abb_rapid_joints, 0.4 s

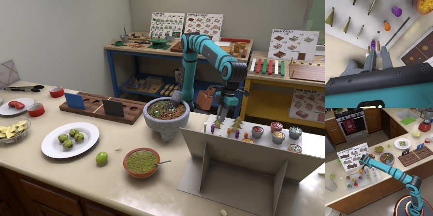R joints -55 10 81 -11 88 84, 499 558 116, 17 -9 -98, 47 88 0, 15. Base. Camera 1301 983 738, -60 -59 -54, -68 73 -5
MoveAbsJ [-55.3,10.2,80.7,-11.3,87.5,83.8], vmax, fine, tool0;
g_MoveTo 14.6;
Set_base [0.0,0.0,0.0];

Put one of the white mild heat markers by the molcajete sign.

MoveAbsJ [-49.7,6.8,76.7,-11.0,93.6,75.8], vmax, fine, tool0;
g_MoveTo 0.1;
Set_base [0.0,-0.1,0.0];
